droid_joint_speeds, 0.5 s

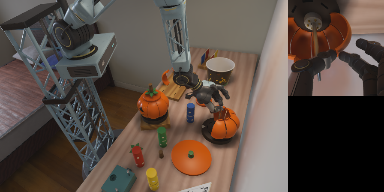R joints 25 54 13 123 -8 -34 -84, 730 -109 154, 65 3 -76, 24 94 24, 3, tips 0 -11 175, 30 51 178, 0 16 174, -30 50 178. Torso joints 693. Base. Camera 510 -794 818, -17 75 -64, 99 10 -14

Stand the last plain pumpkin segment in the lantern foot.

[0.00, 0.00, 0.00, 0.00, 0.00, 0.00, 0.00, 0.94, 0.000, -0.008, -0.002, 0.000, 0.000, 0.000, 0.000, 0.012, 0.002, 0.000, 0.000, 0.000, 0.000, 0.000, 0.000, 0.000]
